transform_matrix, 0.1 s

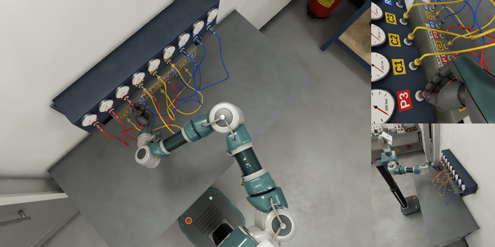R 681 -112 328, 100 -1 0, -1 -77 -64, 0, tips 16 39 124, 21 54 125, 4 54 125, -10 40 66, -22 39 59. Base. Camera 326 -56 1322, 16 -15 -97, -69 -72 0
matrix: -0.009 -0.010 1.000 0.681 -0.640 -0.768 -0.013 -0.112 0.769 -0.640 0.001 0.328; gripper: 0.000; thumb: 0.016 0.039 0.124; index: 0.021 0.054 0.125; middle: 0.004 0.054 0.125; ring: -0.010 0.040 0.066; little: -0.022 0.039 0.059
base: 0.000 0.000 0.000

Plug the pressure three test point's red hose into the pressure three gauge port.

matrix: -0.008 -0.011 1.000 0.686 -0.640 -0.768 -0.014 -0.111 0.768 -0.640 -0.001 0.329; gripper: 0.001; index: 0.021 0.055 0.125; middle: 0.004 0.055 0.125; little: -0.021 0.039 0.059
